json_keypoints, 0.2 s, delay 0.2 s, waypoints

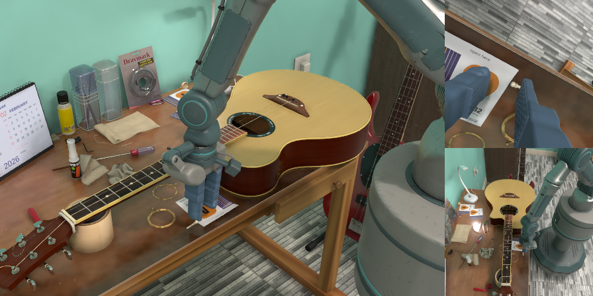R 394 326 37, -1 8 -100, -23 97 8, 33. Camera -293 861 786, 62 -55 -56, -66 -76 1
{"arm": {"points": [395.1, 316.0, 156.6, 399.8, 300.2, 34.8, 387.7, 352.1, 39.3]}}

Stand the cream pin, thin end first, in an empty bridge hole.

{"arm": {"points": [394.1, 326.2, 157.3, 396.7, 318.4, 34.6, 384.8, 369.8, 42.8]}}
